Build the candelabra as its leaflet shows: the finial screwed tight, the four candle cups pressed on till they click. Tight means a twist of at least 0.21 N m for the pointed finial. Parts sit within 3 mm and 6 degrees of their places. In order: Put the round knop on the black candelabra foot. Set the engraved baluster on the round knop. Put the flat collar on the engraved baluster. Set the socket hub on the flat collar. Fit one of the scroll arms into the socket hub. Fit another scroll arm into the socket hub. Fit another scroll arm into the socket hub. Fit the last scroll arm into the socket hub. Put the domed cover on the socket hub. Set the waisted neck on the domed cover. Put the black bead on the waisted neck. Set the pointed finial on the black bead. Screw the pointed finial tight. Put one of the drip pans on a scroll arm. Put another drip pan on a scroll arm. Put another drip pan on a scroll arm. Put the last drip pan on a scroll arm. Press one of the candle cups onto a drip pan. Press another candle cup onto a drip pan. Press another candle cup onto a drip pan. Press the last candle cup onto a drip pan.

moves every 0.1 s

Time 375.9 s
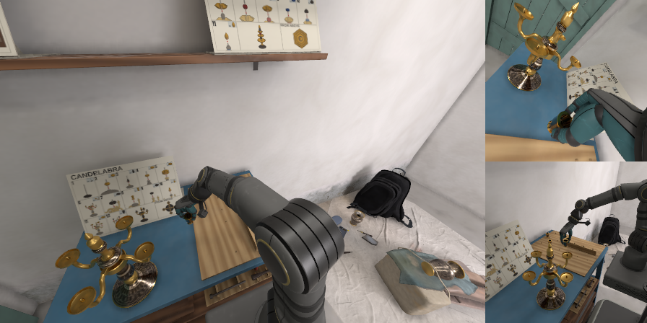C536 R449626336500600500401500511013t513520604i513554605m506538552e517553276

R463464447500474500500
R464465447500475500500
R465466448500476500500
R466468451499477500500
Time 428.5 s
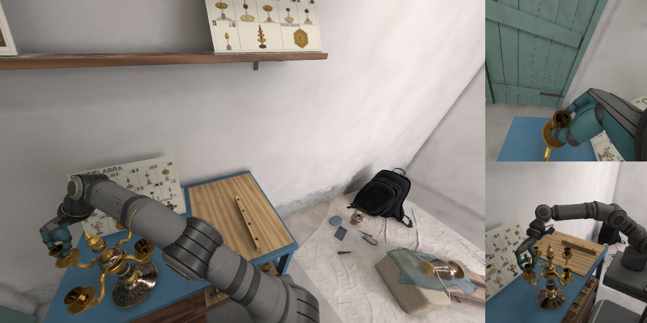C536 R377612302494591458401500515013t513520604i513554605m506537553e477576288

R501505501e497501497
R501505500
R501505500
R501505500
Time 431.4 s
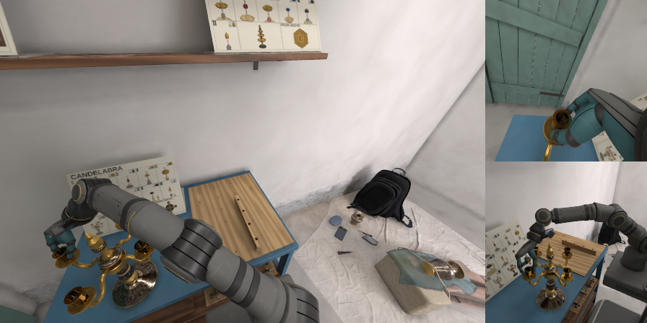C536 R377615302493591458401500515018t513517605i512558606m506537553e477576287

Rt499493500i500510500m500500505
Rt499496500i500506500m500500506
Rm500500505
Rm499500504
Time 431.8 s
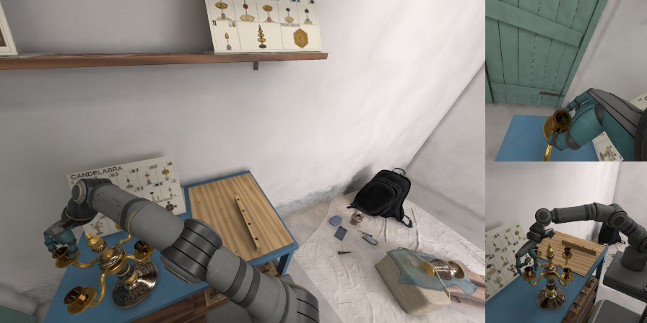C536 R377615302493591458401500515028t513511605i513567606m506537559e477576287

R501498500
R502485500
R504467501501500500500m500500501
R513452504505499500500
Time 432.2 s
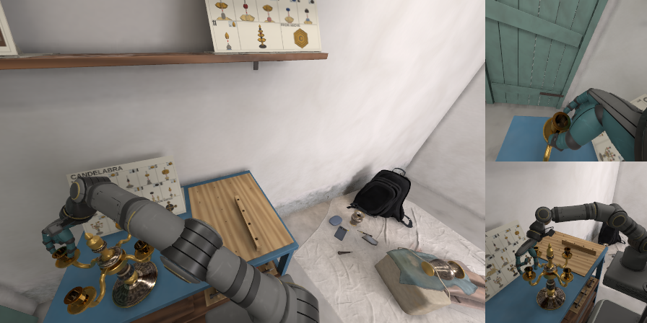C536 R377612302493591458401500515028t512511605i512567606m505537562e477575287

R523446508508498500500
R533445510511497500500
R538445512512497500500
R542447513513497500500
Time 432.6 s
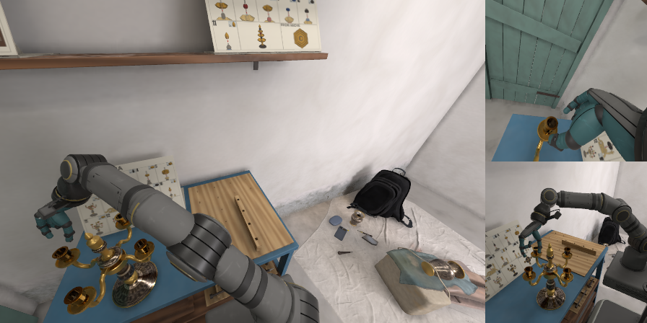C536 R385596305494594467401498513028t512511605i512567606m505537562e483569286

R544449514514497499500
R547452515514497499500
R549454515513497498500
R551457517513497497500
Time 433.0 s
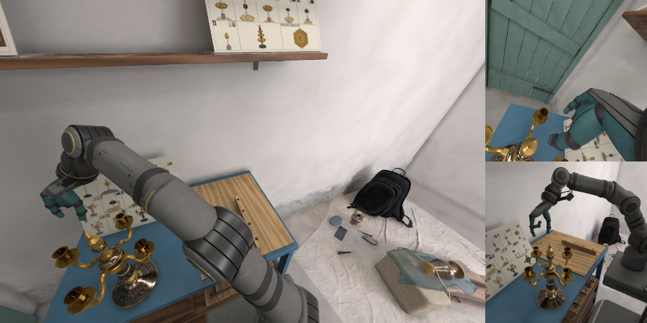C536 R398581310495598481401497510028t512511605i512567606m505537562e492562283

R552460517513497497500
R554463518513497496500
R555466518512497496500
R543474515509498497500
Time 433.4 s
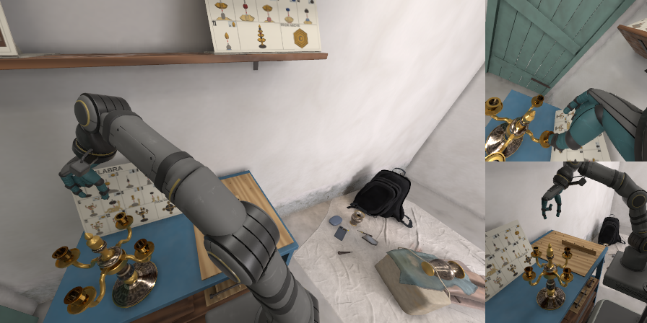C536 R414569315498600495400499506028t512511605i512567606m505537562e501556281

R527484509506499498500
R512493504
hold
hold
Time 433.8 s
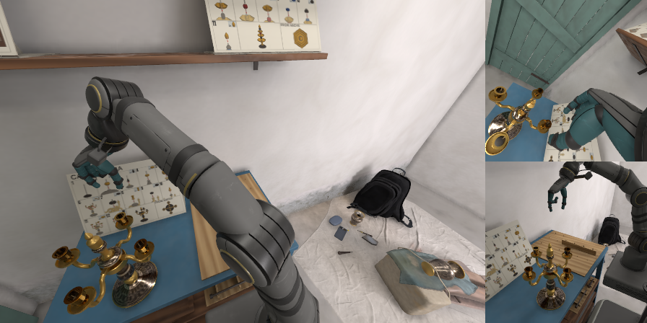C536 R420565318500600500400500505028t512511605i512567606m505537562e504555281

hold
hold
hold
hold
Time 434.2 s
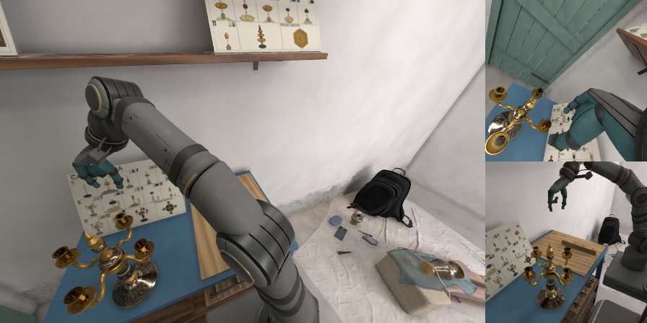C536 R421565318500600500400500505028t512511605i512567606m505537562e504555281

hold
hold
hold
hold
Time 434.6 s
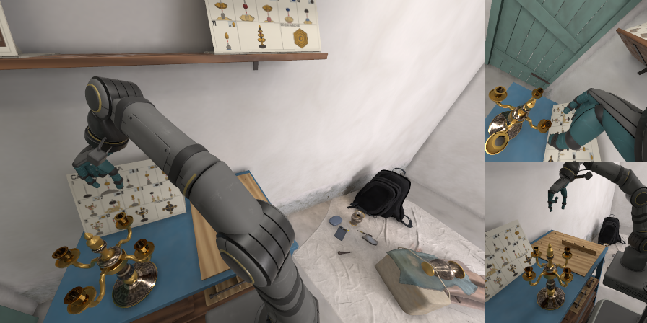C536 R421565318500600500400500505028t512511605i512567606m505537562e504555281

done
